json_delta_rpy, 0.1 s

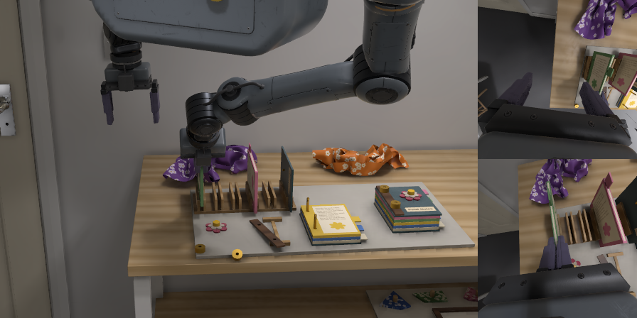R 335 227 137, 51 35 -78, 56 -83 0, 6. L 318 397 227, 7 -2 -100, 46 -89 5, 94. Base. Camera -886 -515 731, 82 43 -38, 47 -88 1

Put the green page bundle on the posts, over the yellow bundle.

{"right": {"position": {"x": 0.5, "y": -2.4, "z": 14.0}, "rotation": {"roll": 0.4, "pitch": 0.3, "yaw": 0.0}, "grip": 0.00}}
